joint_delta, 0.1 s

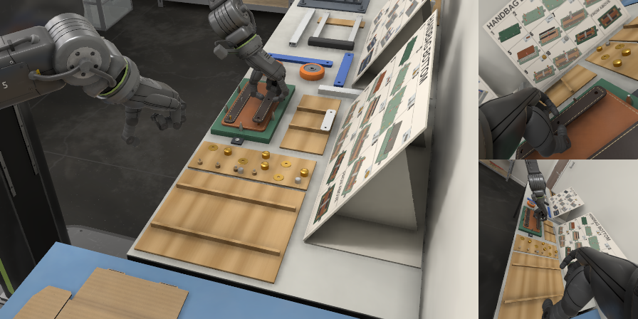R joints 113 70 -102 118 107 -58 -8, 457 -205 206, 0 1 -100, 57 82 1, 39, tips 13 4 97, 13 74 98, 5 37 63, -8 34 55, -18 33 50. L joints 99 58 -120 118 43 -51 83, 512 210 33, 1 -8 -100, -100 0 -1, 11, tips 15 -23 90, 14 -55 92, 6 -38 53, -9 -35 47, -18 -35 43. Torso joints 647. Base. Camera 794 -787 663, -27 75 -61, 95 32 -2

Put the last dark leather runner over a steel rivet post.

R500500500500500500500501t500499500i501500500m500500500r500500500l500500500 L496502501500495504504489t500494497i501508497m500500500r500500500l500500500 B500500500
